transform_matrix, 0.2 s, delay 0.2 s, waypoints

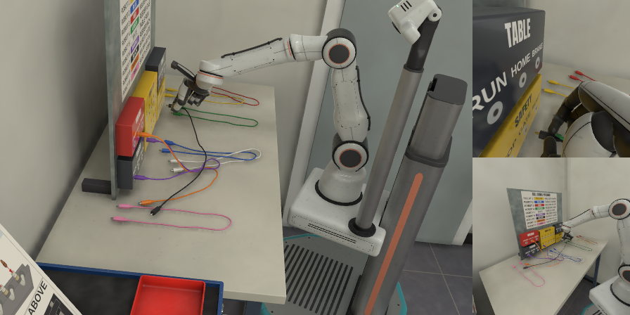R 716 53 46, 44 17 -88, 35 -94 0, 0, tips 25 52 154, 26 79 157, 9 64 88, -15 61 79, -31 59 72. Base. Camera -102 1474 918, 30 -78 -55, -90 -42 11
matrix: 0.828 0.353 0.435 0.716 0.310 -0.936 0.167 0.053 0.466 -0.003 -0.885 0.046; gripper: 0.000; thumb: 0.025 0.052 0.154; index: 0.026 0.079 0.157; middle: 0.009 0.064 0.088; ring: -0.015 0.061 0.079; little: -0.031 0.059 0.072
base: 0.000 0.000 0.000

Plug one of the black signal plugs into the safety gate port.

matrix: 0.832 0.345 0.434 0.731 0.301 -0.939 0.169 0.061 0.466 -0.010 -0.885 0.047; thumb: 0.026 0.059 0.151; index: 0.027 0.073 0.154; middle: 0.009 0.064 0.089; ring: -0.014 0.061 0.079; little: -0.030 0.059 0.072
base: 0.000 0.001 0.000
